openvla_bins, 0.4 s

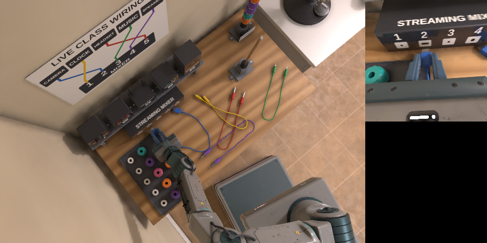R -111 50 1180, -52 -57 63, 78 -62 8, 20. Camera 1206, 0 -15 -99

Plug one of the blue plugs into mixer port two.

121 120 130 128 128 128 0
